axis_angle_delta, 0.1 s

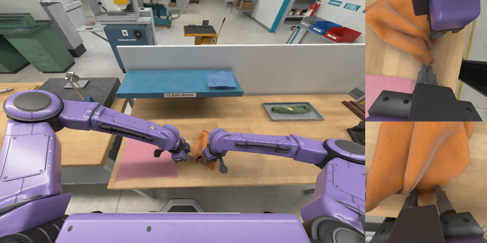R 355 -144 18, 0 0 -100, 34 -94 0, 44. L 353 -20 63, 1 -37 -93, -100 -3 0, 4. Base. Head 0 52. Camera 125 0 636, 62 0 -79, 0 -100 0

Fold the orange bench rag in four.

right position: 0.0 0.0 -0.3
left position: 0.0 0.0 0.0; gripper: 0.5
base: 0.0 0.0 0.0
